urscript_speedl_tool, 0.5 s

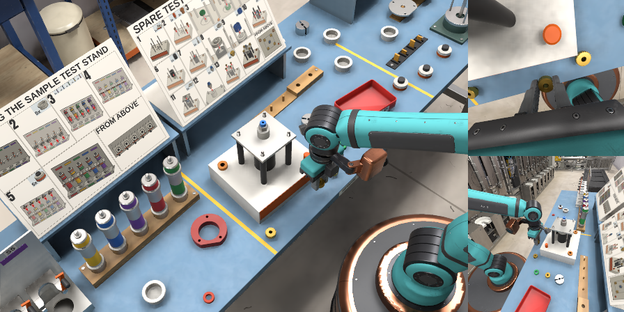R 141 1157 763, 0 100 -1, 76 1 65, 24. Camera 1216, -6 80 60, 100 7 0

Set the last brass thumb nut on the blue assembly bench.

speedl(in_tool([0.000, 0.002, 0.021, 0.00, 0.00, 0.00]), a=5)
rq_move(255)
